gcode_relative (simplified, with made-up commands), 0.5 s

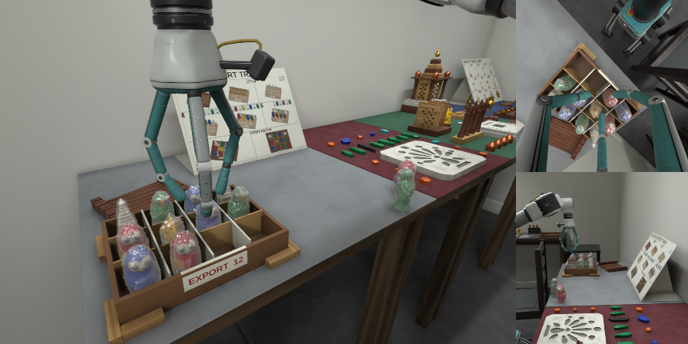R 516 97 139, 4 -2 -100, -22 98 -3, 49, tips 0 -30 199, 27 16 199, -27 16 199. Base. Camera 211 219 320, 74 -53 -41, -58 -81 -1

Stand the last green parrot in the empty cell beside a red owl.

G91 G1 X-24.0 Y-134.0 Z19.2 A0.6 B0.6 C-50.2 S48.6
